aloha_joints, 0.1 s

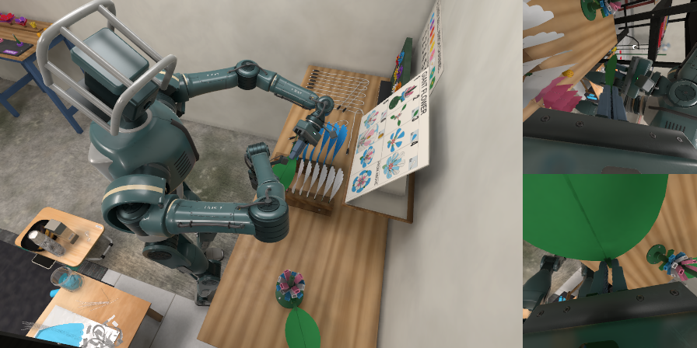R joints 97 17 -111 112 -97 82 59, 375 -60 986, 12 -20 -97, 58 -78 23, 9. L joints 87 19 -101 52 -28 95 -32, 479 44 1077, -61 -60 -51, -55 -15 82, 1. Torso joints 488. Base. Camera 317 -602 1877, 4 59 -81, 99 -11 -3
[1.510, 0.335, -1.757, 0.914, -0.494, 1.654, -0.564, 0.01, 1.689, 0.290, -1.936, 1.952, -1.693, 1.437, 1.036, 0.08, 0.488, 0.000, 0.000, 0.000]

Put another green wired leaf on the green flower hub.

[1.510, 0.335, -1.757, 0.914, -0.494, 1.654, -0.564, 0.16, 1.689, 0.290, -1.936, 1.952, -1.693, 1.437, 1.036, 0.00, 0.488, 0.000, 0.000, 0.000]
